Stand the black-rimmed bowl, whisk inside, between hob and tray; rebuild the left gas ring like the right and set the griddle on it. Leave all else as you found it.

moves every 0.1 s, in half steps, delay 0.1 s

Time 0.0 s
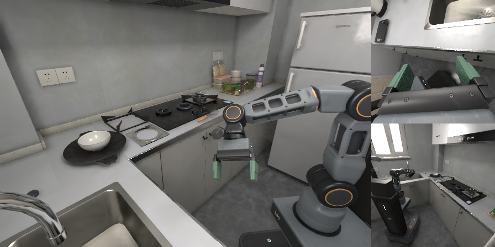C527 R532595345487564424415533542094e620543367

hold
R500494500
R500482500e500482500
R500466500e500464500
R500454500e500454500
R500446500e503456500
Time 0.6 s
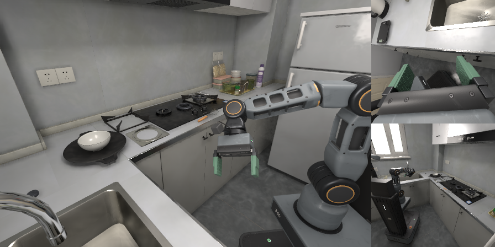C527 R532589345487564424415533542094e620538367

R500450500e501458499
R500456500e500458500
R500460500e500458500
R500458500e500458500
R500460500e500458500
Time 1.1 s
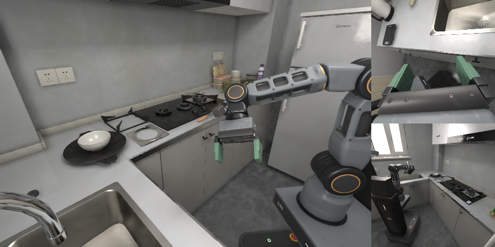C527 R532576345487564424415533542094e620526367

R500470500e497458500
Re497474500
hold
hold
hold
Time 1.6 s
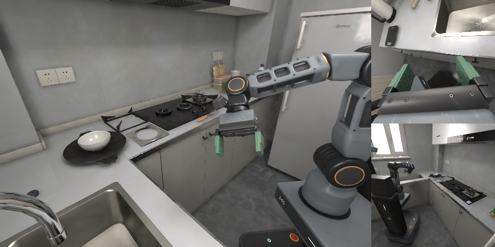C527 R532573345487564424415533542094e620521367

hold
hold
B501500495
B503500485
B506500473
R499500501 B508500462
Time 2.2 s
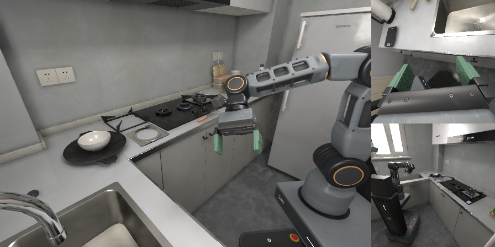C527 R530573349484564425417533545094e619521367

B510500452
B512499443
R500500503 B514499436
B516499430
B517499425
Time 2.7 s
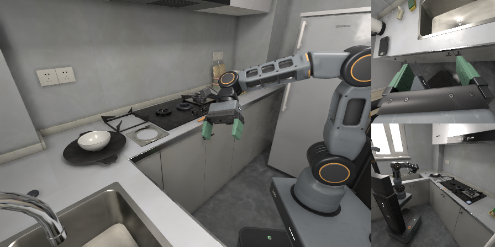C527 R522573373469564430428533561094e613521372

B518499420
B518499418
B518499417
B518498417
B517498420
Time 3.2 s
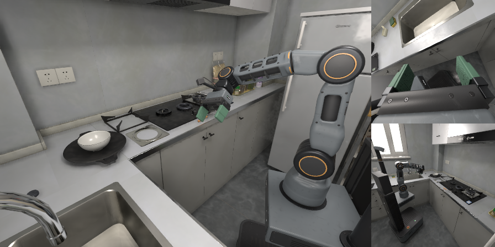C527 R520573407450564442449533580094e606521380

B517499424
R500498500 B516499431
B514499436
B512499443
B510499452
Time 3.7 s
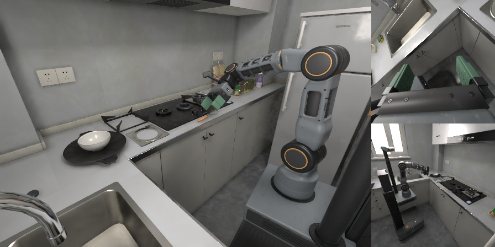C527 R525573436437564456470533590094e602521388

B509499463
R499500499 B506499473
B504500484
R500500497 B502500493
B507500490
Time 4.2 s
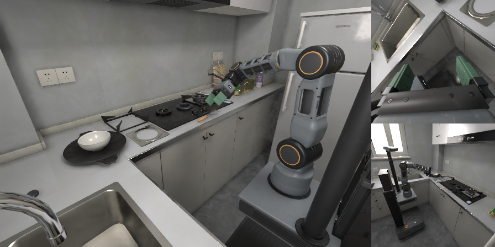C527 R529573446433564462479533592094e601521391

B516499477
B526499461
B535498450
R501500501 B542497441
B547497432
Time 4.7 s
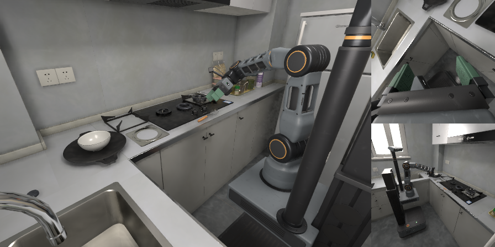C527 R531573468428564472493533594094e594521404

B550496428
B551496426
R501500501 B551496427
B547497434
B542497441
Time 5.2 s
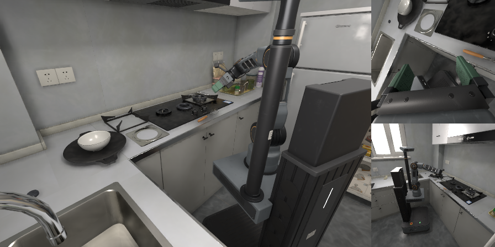C527 R542573508423564492518533593094e586521429

B534498452
R499498499 B525499464
B515499480
R499498496 B508499493
B510499510
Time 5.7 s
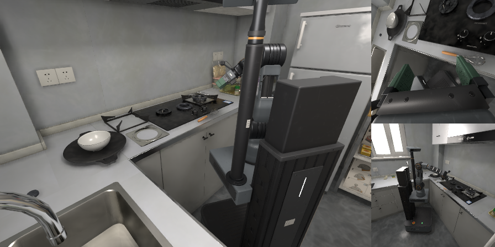C527 R550573525423564501528533590094e585521441

R499500499 B521500528
R497502503 B534501547
B544502562
R497500500 B550503571
B552503574
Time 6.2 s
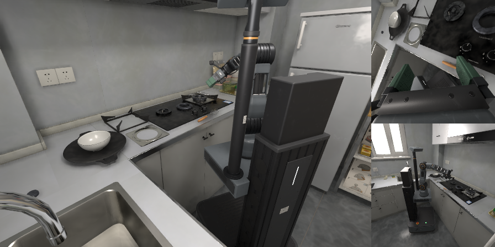C527 R528573534424564489514533594094e576521457

B549503569
B541503558
B530502544
B517501524
hold
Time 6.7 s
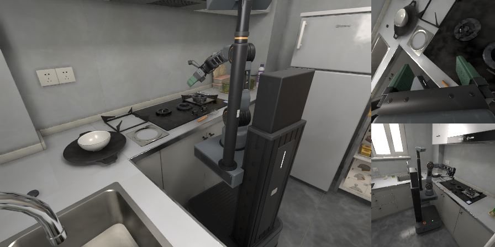C527 R503573539427564475496533594094e564521472

R504498499
hold
hold
hold
hold
